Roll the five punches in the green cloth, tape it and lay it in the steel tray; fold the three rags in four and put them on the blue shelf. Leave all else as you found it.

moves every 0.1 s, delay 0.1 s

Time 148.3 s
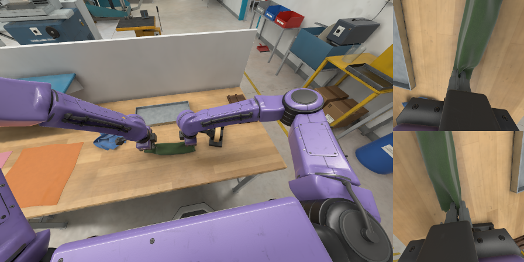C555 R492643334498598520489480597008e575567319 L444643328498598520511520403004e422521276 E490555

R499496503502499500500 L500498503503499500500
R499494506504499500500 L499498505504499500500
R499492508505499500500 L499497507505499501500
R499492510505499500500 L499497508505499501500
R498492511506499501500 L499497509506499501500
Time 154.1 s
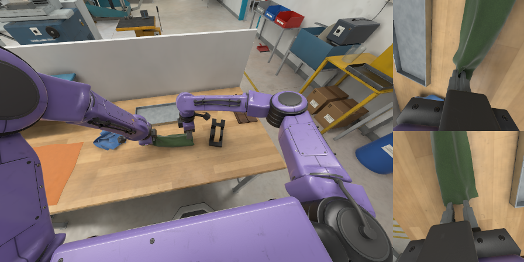C555 R490643343501600494482507598022e567571320 L443643339493593537517538409004e442519277 E490555

hold
hold
R500501501499501500528
R499503502498501500500
R499507503
R499510502
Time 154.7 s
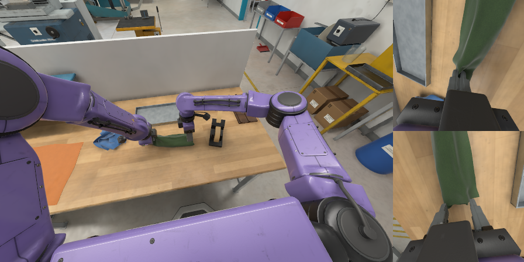C555 R490644344501600492482508598050e566571320 L443643339493593537517538409004e442519277 E490555

R499512501
R500512500
R500511500
R500508500
R500505500e499506500
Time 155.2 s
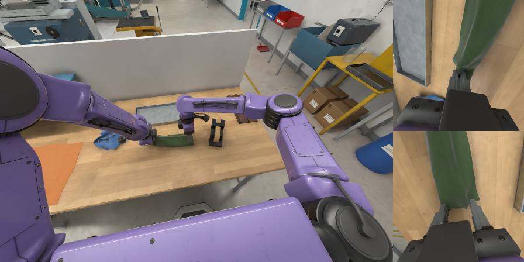C555 R490648344501600491482509598050e565573320 L443643339493593537517538409004e442519277 E490555

Le500500500
R500501500
hold
hold
hold
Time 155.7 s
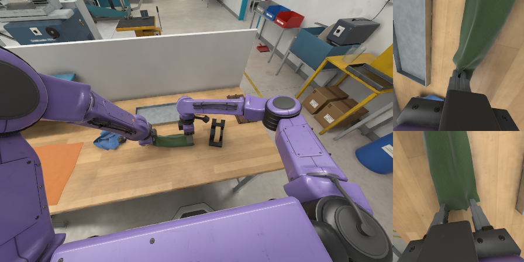C555 R490649344501600492482509598050e565575320 L443643339493593537517538409004e442519277 E490555

R500501499
R500503499
R500505499499499499500
R499507500
R499507500
R499507500
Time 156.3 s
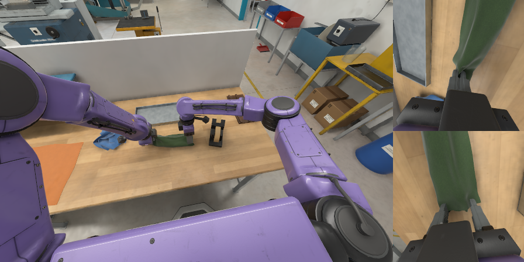C555 R490651344502600491482510598050e564576320 L443643339493593537517538409004e441519277 E490555

R500506500
hold
R500502500
hold
hold
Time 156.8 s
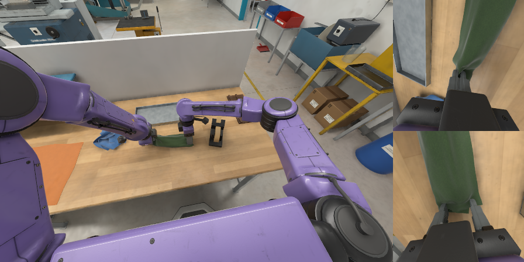C555 R490653344502600491482510598050e564576320 L443643339493593537517538409004e441519277 E490555

hold
R500501500
hold
R500502499
hold
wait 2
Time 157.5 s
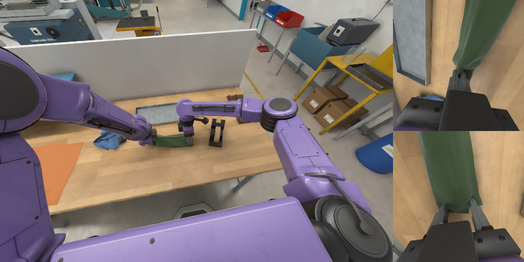C555 R490653344502600491482509598050e564576320 L443643339493593537517538409004e441519277 E490555

R500502500500500500490
R500501500500500500490
R500501500500500500490
R500502500500500500490
R500501499500500500490
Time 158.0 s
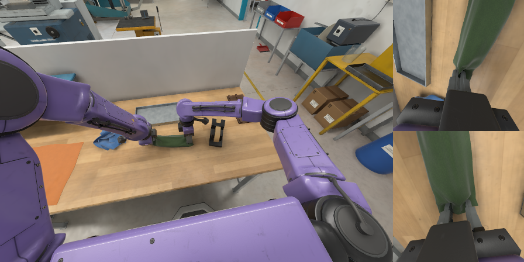C555 R490653344502600491482509598030e564576320 L443643339493593537517538409004e441519277 E490555

R500501499500500500490
R500501499500500500490
R500502500500500500490
R500502500500500500494
R500502500500500500494
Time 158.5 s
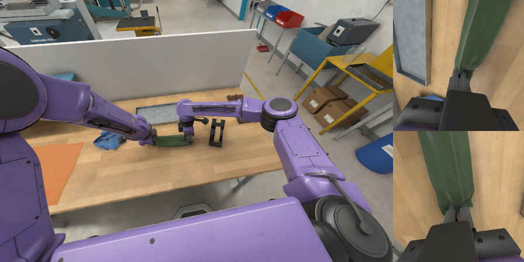C555 R490653344502600491482509598008e564576320 L443643339493593537517538409004e441519277 E490555

hold
hold
R500501499
hold
R500502499
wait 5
R500499500502500500500
R500497500504500501500
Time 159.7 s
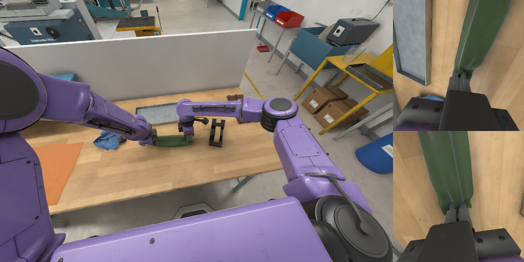C555 R490653344502600492482508598008e564576320 L443643339493593537517538409004e441519277 E490555

R500494501507500502500
R500491501510500502500
R500488501512499502500
R500487502514499503500
R500487503516500503500e513491498
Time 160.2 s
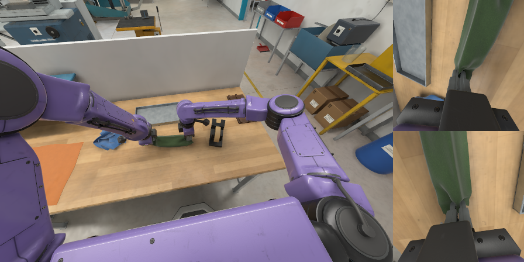C555 R490649345499600507481493598008e568573320 L443643339493593537517538409004e441519277 E490555

R500487504518500504500
R500486505520500504500
R499486505520500504500
R499487504517500503500
R499490503513500503500
